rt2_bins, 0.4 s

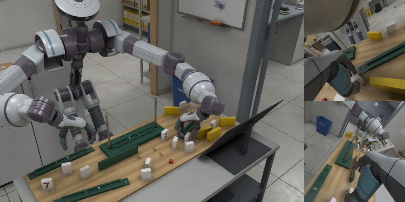R 677 -323 180, 0 1 -100, 15 99 1, 91, tips 22 2 153, 30 114 155, 6 113 154. L 822 216 66, 0 -1 -100, 92 40 -1, 33, tips 22 -31 154, 30 -84 155, 5 -85 154. Base. Camera 1683 -666 988, -69 52 -51, 60 80 0

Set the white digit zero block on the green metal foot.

0 136 126 121 127 127 202 129 128 139 128 128 117 128 128 117 128 128 128 125 128 128 128 217 128 124 128 128 134 128 128 134 128 128 128 128
